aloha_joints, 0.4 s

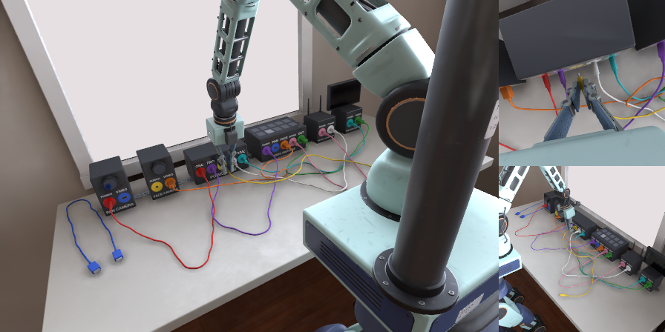R joints -21 41 -9 107 5 18 12, 563 118 842, 25 0 -97, -1 -100 0, 10. Torso joints 366. Base. Camera -208 390 1303, 79 -36 -50, -46 -88 -10
[-0.372, 0.718, -0.149, 1.869, 0.082, 0.313, 0.211, 0.07, 0.366, 0.000, 0.000, 0.000]

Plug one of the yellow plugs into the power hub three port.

[-0.364, 0.726, -0.144, 1.853, 0.082, 0.318, 0.206, 0.00, 0.366, 0.000, 0.000, 0.000]
